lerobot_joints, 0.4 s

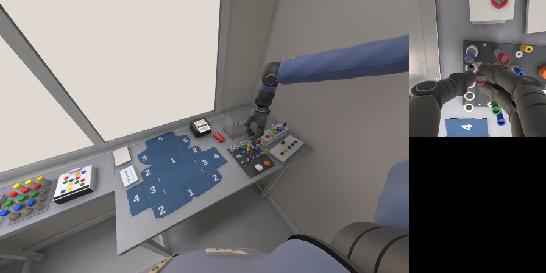R joints 119 53 -130 116 -69 8 -50, 671 -375 101, 1 0 -100, -95 -32 -1, 3, tips 0 -14 177, 15 10 178, -15 13 178. Torso joints 750. Base. Camera 137 -19 668, 70 -10 -71, -14 -99 0
{"j1.pos": 119.1, "j2.pos": 53.5, "j3.pos": -129.5, "j4.pos": 116.2, "j5.pos": -68.8, "j6.pos": 7.8, "j7.pos": -50.3, "grip.pos": 2, "thumb_x.pos": 0.0, "thumb_y.pos": -14.3, "thumb_z.pos": 176.9, "index_x.pos": 15.2, "index_y.pos": 10.3, "index_z.pos": 178.5, "middle_x.pos": -15.2, "middle_y.pos": 13.0, "middle_z.pos": 177.9, "t1.pos": 749.5, "forward.pos": 0.0, "left.pos": 0.0, "turn_left.pos": 0.0}

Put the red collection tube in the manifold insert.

{"j1.pos": 120.2, "j2.pos": 53.7, "j3.pos": -128.9, "j4.pos": 116.4, "j5.pos": -69.9, "j6.pos": 8.8, "j7.pos": -50.3, "grip.pos": 0, "thumb_x.pos": 0.0, "thumb_y.pos": -9.8, "thumb_z.pos": 176.2, "index_x.pos": 15.2, "index_y.pos": 9.8, "index_z.pos": 177.6, "middle_x.pos": -15.2, "middle_y.pos": 9.5, "middle_z.pos": 177.7, "t1.pos": 749.6, "forward.pos": 0.0, "left.pos": 0.1, "turn_left.pos": 0.0}
